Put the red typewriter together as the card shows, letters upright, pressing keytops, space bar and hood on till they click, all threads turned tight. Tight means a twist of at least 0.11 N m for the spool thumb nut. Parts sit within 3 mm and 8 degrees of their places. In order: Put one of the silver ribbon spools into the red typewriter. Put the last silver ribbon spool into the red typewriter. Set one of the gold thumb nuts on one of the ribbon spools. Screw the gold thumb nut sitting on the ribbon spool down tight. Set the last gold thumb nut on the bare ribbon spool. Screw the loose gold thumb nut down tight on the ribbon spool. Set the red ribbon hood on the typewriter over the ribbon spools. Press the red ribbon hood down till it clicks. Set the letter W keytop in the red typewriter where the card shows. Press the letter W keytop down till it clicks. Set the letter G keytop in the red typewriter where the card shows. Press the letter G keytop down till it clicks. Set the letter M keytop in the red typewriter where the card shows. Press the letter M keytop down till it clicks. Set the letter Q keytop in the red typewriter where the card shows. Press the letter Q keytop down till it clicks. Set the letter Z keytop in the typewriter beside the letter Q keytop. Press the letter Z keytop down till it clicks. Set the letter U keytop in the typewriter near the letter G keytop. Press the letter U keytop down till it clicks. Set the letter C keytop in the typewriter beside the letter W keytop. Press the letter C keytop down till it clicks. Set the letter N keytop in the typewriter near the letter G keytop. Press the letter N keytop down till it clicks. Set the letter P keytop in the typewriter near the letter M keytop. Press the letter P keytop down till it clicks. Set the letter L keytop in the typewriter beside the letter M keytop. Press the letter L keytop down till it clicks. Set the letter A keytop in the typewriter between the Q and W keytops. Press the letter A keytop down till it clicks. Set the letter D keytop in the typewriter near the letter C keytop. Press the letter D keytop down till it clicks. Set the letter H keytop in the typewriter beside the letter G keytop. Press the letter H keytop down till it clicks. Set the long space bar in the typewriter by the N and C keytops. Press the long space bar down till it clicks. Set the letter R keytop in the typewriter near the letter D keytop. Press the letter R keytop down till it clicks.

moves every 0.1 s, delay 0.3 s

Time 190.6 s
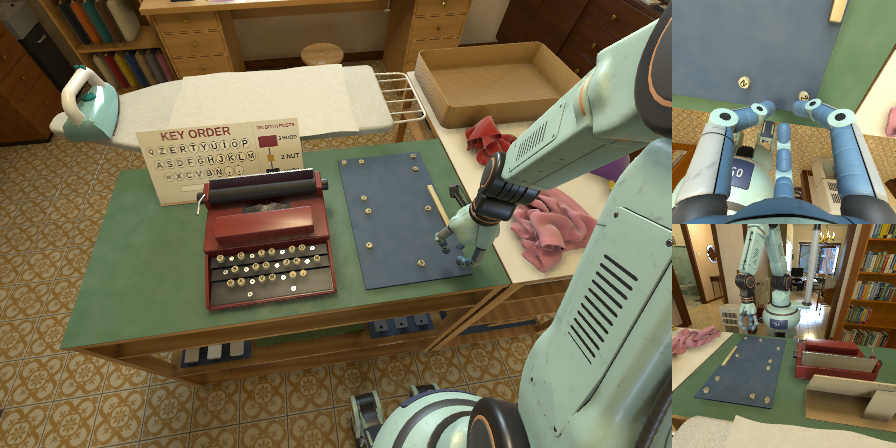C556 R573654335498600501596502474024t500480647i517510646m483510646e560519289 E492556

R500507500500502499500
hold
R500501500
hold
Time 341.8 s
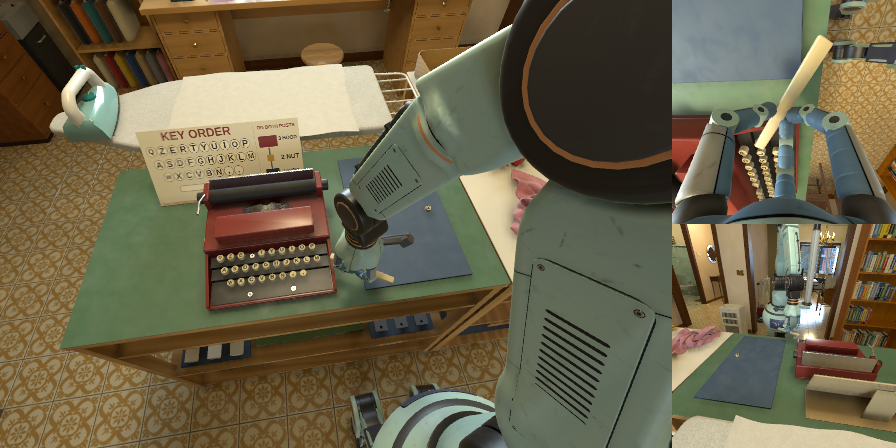C556 R507651320500600506464506407010t500482646i508507643m493507644e533515279 E492556

R460501491500488500500
R460500492500488500500
R460500494501487500500
R460500495501487500500
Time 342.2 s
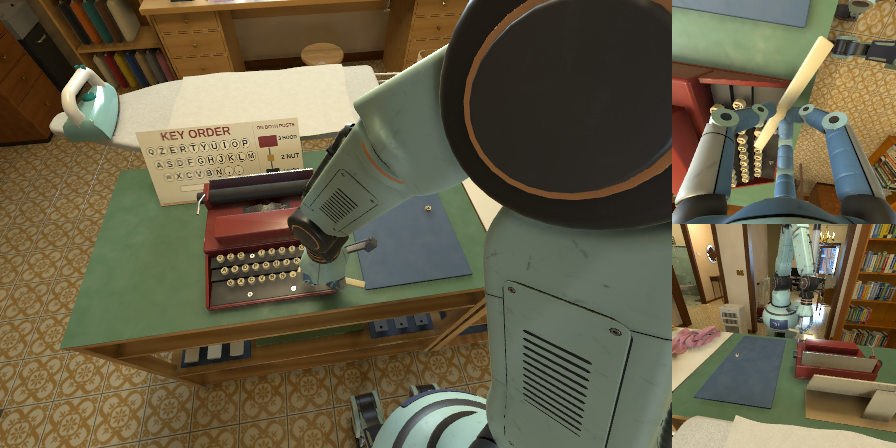C556 R490652314500600508482508402009t500482646i508507643m494507644e525517278 E492556

R460501496501488500500
R462503497501489500500
R472509498500491499500
R482514499500492500500
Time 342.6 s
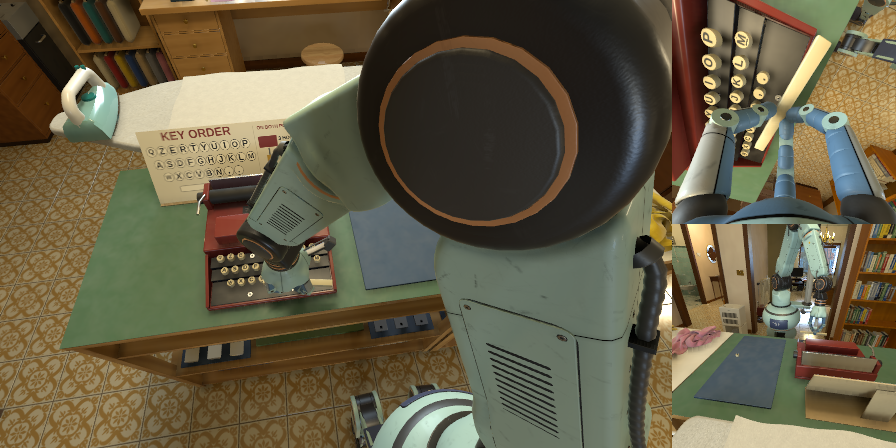C556 R472652311499600509501509400009t500482646i508507643m494507643e516521278 E492556

R492513500
R498509500500498500500
R500504500500499500500
R500501500i495495496m505493496
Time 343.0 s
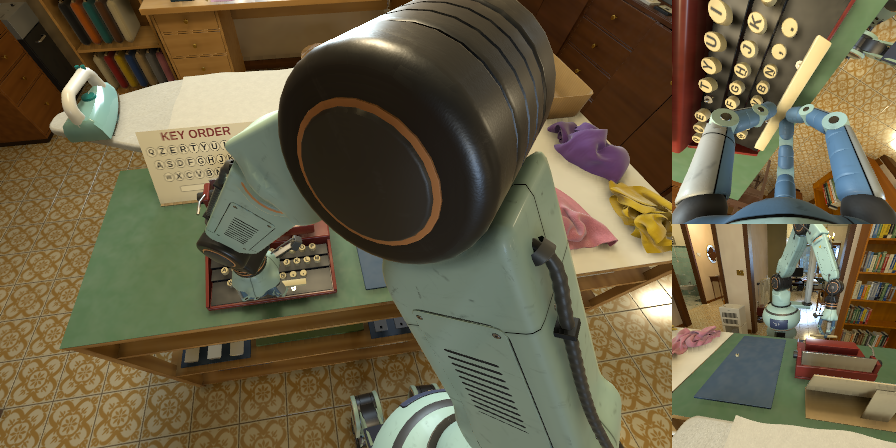C556 R461656311499600509514509401009t500482646i508507643m494507643e509525279 E492556

hold
hold
R500504501501501499500
R500509501501502499500
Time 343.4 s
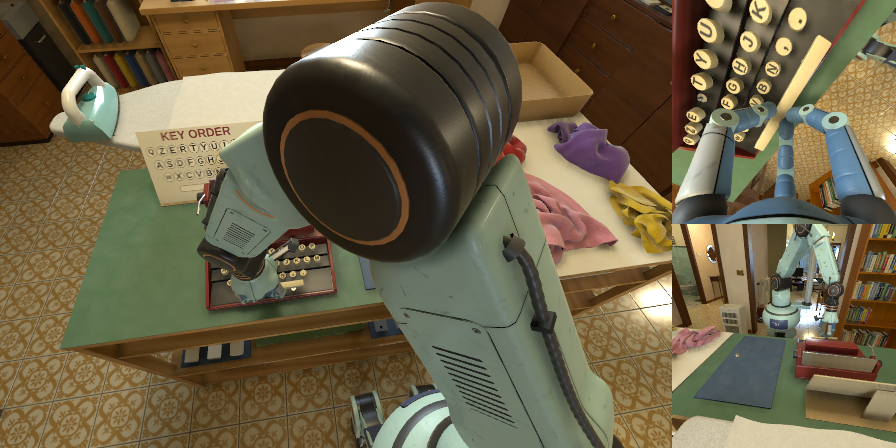C556 R461658311499600509515509402009t500482646i508507643m494507643e508526280 E492556

R499510501500502499500
R499509501500502498500
R499506501
R500504500
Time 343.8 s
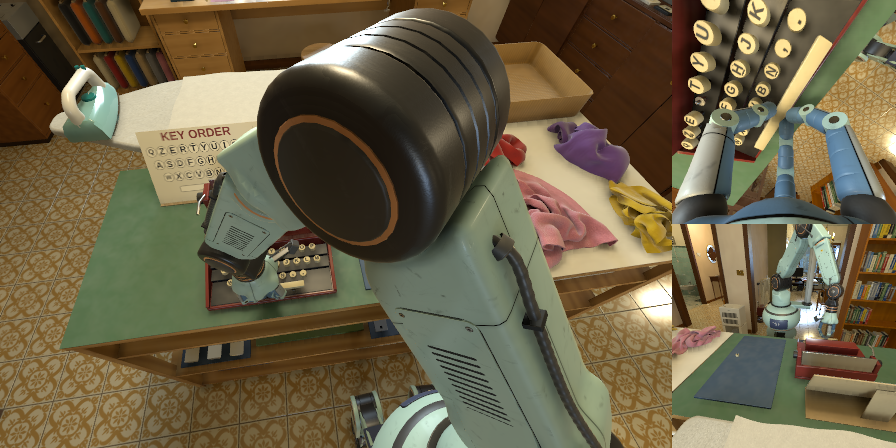C556 R461660311500600510514510401009t500482646i508507643m494507643e506528281 E492556

hold
hold
hold
Rt500505498i498497499m502496499
